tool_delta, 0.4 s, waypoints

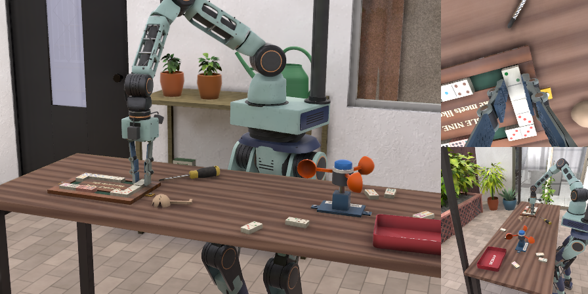R -236 552 1822, 0 100 1, 93 0 -36, 27. Base. Camera 590, 0 24 97, 100 0 0

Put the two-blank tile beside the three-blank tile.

R500500503500500500473 B500500500
